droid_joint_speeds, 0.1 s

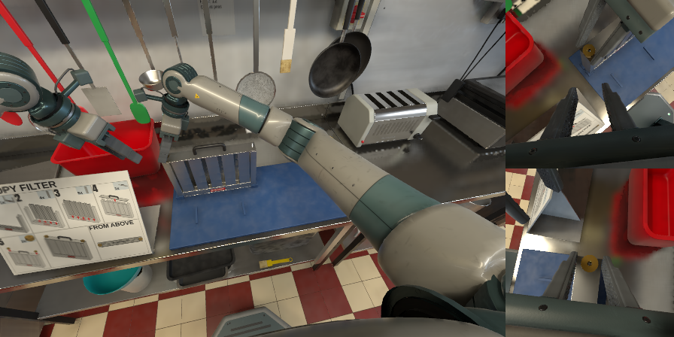R joints 70 1 -61 75 -107 86 -24, 652 178 245, 0 45 -89, 100 -1 0, 42. L joints 87 57 -76 120 87 -81 32, 578 239 318, 26 -24 -94, -53 -84 7, 42. Torso joints 873. Base. Head -12 49. Camera 134 -13 710, 64 -13 -75, -20 -98 0

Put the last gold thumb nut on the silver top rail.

[0.04, 0.04, 0.03, 0.06, 0.04, 0.05, 0.03, 0.67, 0.04, -0.27, -0.07, -0.20, -0.05, -0.21, 0.73, 0.67, 0.000, 0.000, 0.000, 0.00, 0.00, 0.00]
